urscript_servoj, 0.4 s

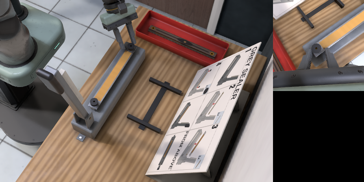R joints 33 11 70 124 -56 52 -77, 462 134 94, 48 -28 -83, -52 -86 -1, 33. Torso joints 347. Camera 838 -514 1097, -23 43 -87, 88 47 0
servoj([0.5744, 0.1940, 1.2261, 2.1648, -0.9765, 0.9117, -1.3420])
rq_move(178)
set_torso([0.347])

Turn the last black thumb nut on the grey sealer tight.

servoj([0.5395, 0.2705, 1.1685, 2.1063, -1.0362, 0.9423, -1.3548])
rq_move(180)
